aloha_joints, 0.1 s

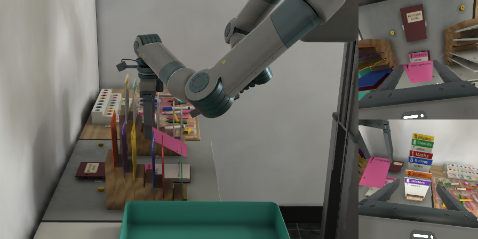R joints 28 45 -104 132 -42 -94 100, 407 -191 166, 87 -1 -49, -1 -100 0, 128. L joints 45 12 -63 92 46 -104 63, 550 8 163, -1 1 -100, -3 -100 -1, 104. Torso joints 902. Base. Camera 477 1567 760, -1 -94 -34, -100 1 1
[0.790, 0.201, -1.092, 1.611, 0.796, -1.809, 1.095, 0.81, 0.484, 0.778, -1.808, 2.300, -0.731, -1.643, 1.742, 1.00, 0.902, 0.000, 0.000, 0.000]

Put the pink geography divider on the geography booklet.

[0.816, 0.131, -1.060, 1.333, 0.926, -1.810, 0.955, 0.75, 0.473, 0.774, -1.813, 2.279, -0.768, -1.640, 1.755, 1.00, 0.902, 0.000, 0.000, 0.000]
